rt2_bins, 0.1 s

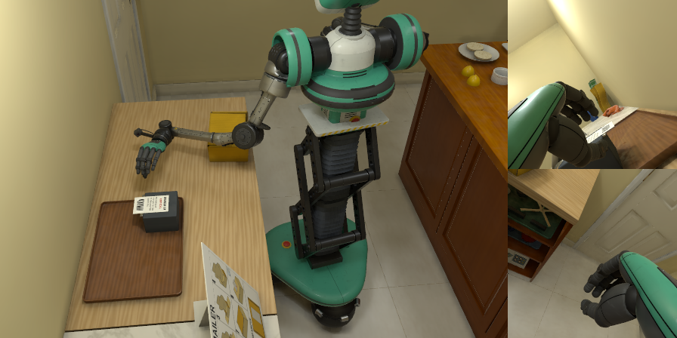R 464 -78 1012, 0 0 -100, 34 94 0, 10, tips 15 35 124, 21 59 125, 4 60 125, -12 60 121, -27 62 109. L -35 746 993, -74 39 -55, 49 -26 -83, 37, tips 15 -20 124, 21 -73 126, 4 -73 125, -12 -74 121, -27 -76 109. Base. Camera -1352 752 2126, 72 -22 -66, -29 -96 0

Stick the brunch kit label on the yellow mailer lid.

0 128 128 128 128 128 128 229 128 128 128 128 128 128 128 128 128 128 128 128 128 128 128 116 134 127 129 129 141 158 128 127 128 128 128 128 128 128 128 128 128 128 128 128 128 128 128 128
